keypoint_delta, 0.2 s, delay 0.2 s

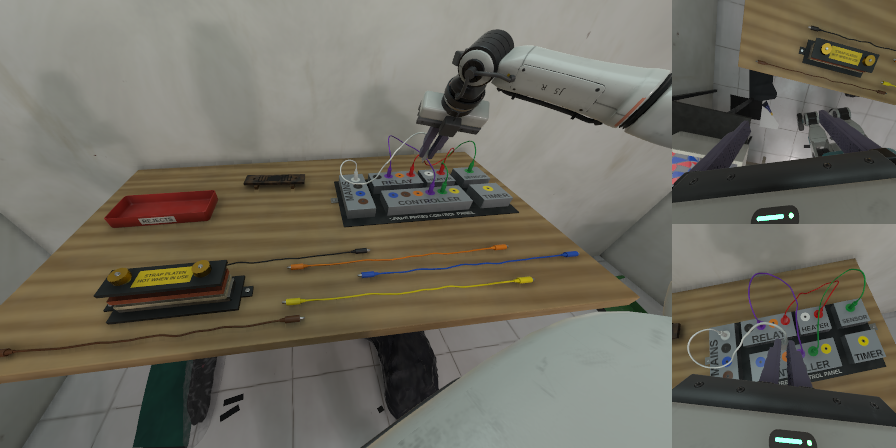R 242 275 598, 1 85 53, 97 11 -20, 12. L -449 153 59, 0 100 0, 88 0 48, 128. Base. Head -29 42. Camera 439, 0 66 75, 100 0 0

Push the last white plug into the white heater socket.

R555548545519476533497469543 L500500500500500500500500500 B500500500
